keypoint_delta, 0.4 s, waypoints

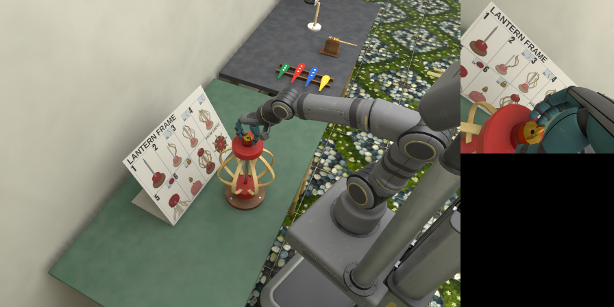R 54 760 698, 1 100 -1, -76 1 65, 34, tips 13 16 105, 20 63 105, 5 63 105. Base. Camera 1066, 0 77 64, 100 0 0

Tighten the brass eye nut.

R500500501516501547483500454t499500500i500500500m500500500 B500500500
